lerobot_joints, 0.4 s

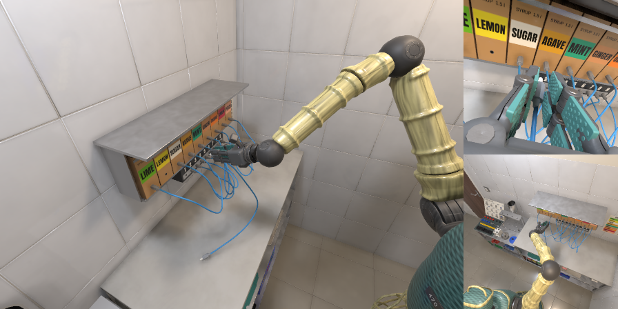R joints 157 25 17 112 -123 -54 -64, 843 -360 446, 80 -47 -37, -50 -86 2, 16. Torso joints 651. Base. Camera 713 314 919, 9 -81 -57, -99 -10 -2
{"j1.pos": 157.3, "j2.pos": 25.5, "j3.pos": 17.0, "j4.pos": 112.4, "j5.pos": -122.6, "j6.pos": -53.6, "j7.pos": -64.5, "grip.pos": 14, "t1.pos": 651.2, "forward.pos": 0.0, "left.pos": 0.0, "turn_left.pos": 0.0}

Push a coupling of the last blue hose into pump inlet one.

{"j1.pos": 147.5, "j2.pos": 34.4, "j3.pos": 15.1, "j4.pos": 112.2, "j5.pos": -144.6, "j6.pos": -48.6, "j7.pos": -56.8, "grip.pos": 0, "t1.pos": 651.3, "forward.pos": 0.0, "left.pos": 0.0, "turn_left.pos": 0.0}
